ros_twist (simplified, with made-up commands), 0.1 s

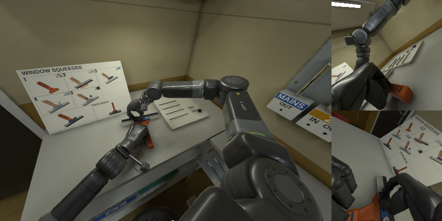R 544 -224 838, 0 0 -100, 77 64 0, 22, tips 15 27 124, 24 64 125, 7 65 126, -10 40 66, -21 39 60. L 421 -218 831, 32 -52 -79, -41 68 -61, 0, tips 21 -44 80, 17 -51 125, 6 -44 74, -10 -40 66, -22 -39 60. Base. Head -39 36. Camera 124 -56 1299, 55 -50 -67, -62 -78 8

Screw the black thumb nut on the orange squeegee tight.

right_twist: {linear: {x: 0.000, y: 0.000, z: 0.000}, angular: {x: -0.01, y: 0.00, z: -1.32}}
right_gripper: {position: 0.003}
right_thumb: {thumb_x: 0.018, thumb_y: 0.120, thumb_z: -0.059}
right_index: {index_x: -0.010, index_y: -0.063, index_z: -0.029}
right_middle: {middle_x: -0.001, middle_y: -0.061, middle_z: -0.030}
right_ring: {ring_x: 0.000, ring_y: -0.010, ring_z: -0.010}
right_little: {little_x: 0.000, little_y: 0.000, little_z: -0.010}
left_twist: {linear: {x: 0.000, y: 0.000, z: 0.000}, angular: {x: 0.00, y: 0.00, z: 0.00}}
left_gripper: {position: 0.000}
left_thumb: {thumb_x: 0.000, thumb_y: 0.000, thumb_z: 0.000}
left_index: {index_x: 0.000, index_y: 0.000, index_z: 0.000}
left_middle: {middle_x: 0.000, middle_y: 0.000, middle_z: 0.000}
left_ring: {ring_x: 0.000, ring_y: 0.000, ring_z: 0.000}
left_little: {little_x: 0.000, little_y: 0.000, little_z: 0.000}
cmd_vel: {linear: {x: 0.000, y: 0.000}, angular: {z: 0.00}}
head: {pan: 0.00, tilt: 0.00}
